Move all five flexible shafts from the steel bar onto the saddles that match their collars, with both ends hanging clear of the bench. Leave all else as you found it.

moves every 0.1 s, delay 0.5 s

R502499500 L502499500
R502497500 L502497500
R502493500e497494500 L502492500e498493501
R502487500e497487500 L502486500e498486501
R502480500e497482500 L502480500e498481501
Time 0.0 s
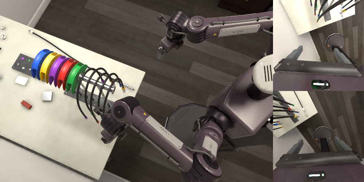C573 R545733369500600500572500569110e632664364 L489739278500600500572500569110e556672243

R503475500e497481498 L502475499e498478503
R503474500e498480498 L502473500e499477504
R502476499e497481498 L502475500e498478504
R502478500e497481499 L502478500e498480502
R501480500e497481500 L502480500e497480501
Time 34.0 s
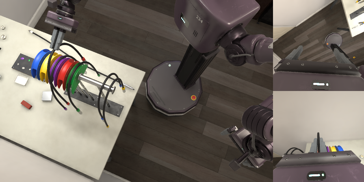C573 R427701352466541415407500537008e478704473 L595704261501600500445500583110e642637321

R501520499
R501509499500501500512
hold
R501499501
hold
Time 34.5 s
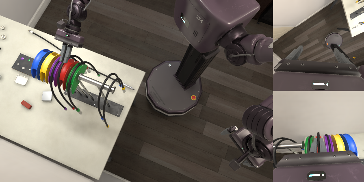C573 R426730351468547418407500537008e481712476 L595704261501600500445500583110e642637321

hold
hold
hold
hold
hold
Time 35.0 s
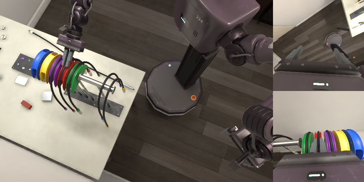C573 R426736351467549419407501538012e481714475 L595704261501600500445500583110e642637321

hold
hold
hold
hold
hold
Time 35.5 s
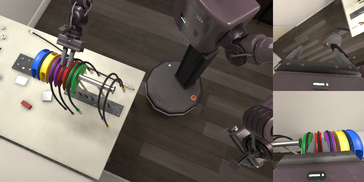C573 R426736350467548419407501538020e481714475 L595704261501600500445500583110e642637321

hold
R504491502
R510482502
R525482496499500501500
R540488488497500502500
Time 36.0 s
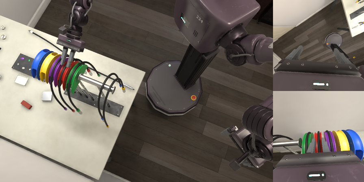C573 R426736351467548419407501538020e481714475 L595704261501600500445500583110e642637321

R548494483496500502500
R550497481496500501500
R551499480496499501500e499508492
R549499481496499502500e498507490
R546500483496500502500e498509487
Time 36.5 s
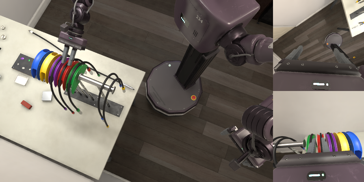C573 R431731350467548418407500538020e481713476 L594704261501600500445500583110e642637321

R541500485496500501500e498511486
R530499490496500501500e499509490
R518499495496500502500
R509501499
R504502501
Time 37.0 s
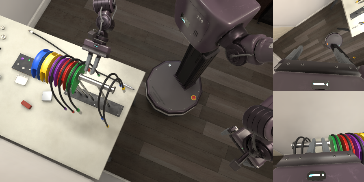C573 R458729339466541415407500537020e481717473 L595704261501600500445500583110e641637321

hold
hold
hold
R499505499
R498512497
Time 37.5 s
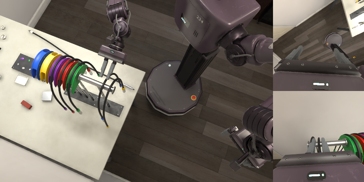C573 R472730334465534413407500537020e481721469 L595704261500600500445500583110e641637321

R499516497
R500515499
R500510500
R501506501
R501502502
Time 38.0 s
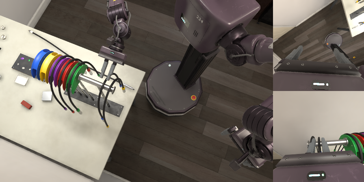C573 R472732333465534413407500537020e481722469 L595704261501600500445500583110e641637321

hold
hold
R500499502500500500480
hold
hold
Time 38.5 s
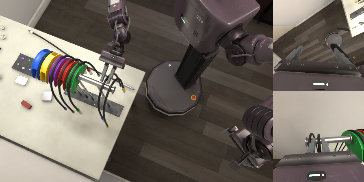C573 R472738332465534413407500537020e482725469 L595704261501600500445500583110e641637321

hold
hold
R501499501
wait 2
R500487502
R499473502
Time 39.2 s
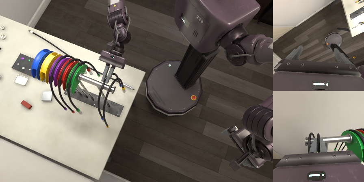C573 R472738332465535413407500537008e482725469 L595704261501600500445500583110e641637321

R496458502
R493449504e490479490
R491445505e489474489
R490445505e490475487
R489445506e491477488
R487446506e493474487
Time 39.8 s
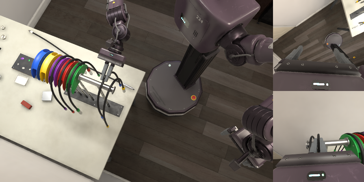C573 R471731332465535413407500537008e481723468 L595704261501600500445500583110e641637321

R487446506
R487446507
R486446508
R485447508
R483448508
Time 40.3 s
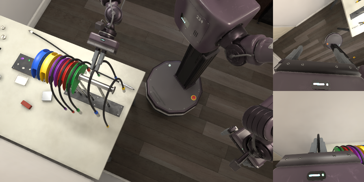C573 R465701334465535413407500537008e476710462 L595704261501600500445500583110e642637321

R481448509
R479449510499500501500
R477451512e504470492
R473453514
R470456516
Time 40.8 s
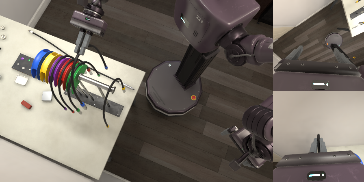C573 R457672337465535413407500537008e474696455 L595704261501600500445500583110e642637321

R465466518
R461476519
R458488520
R457497520499501500500
R457507521
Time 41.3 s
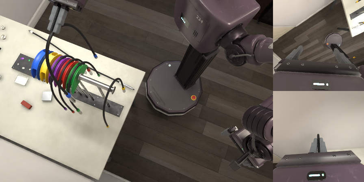C573 R443646342466535413407500537008e476679450 L595704261501600500445500583110e642637321

R460516520
R463528518
R467536517
R472543514
R477546512
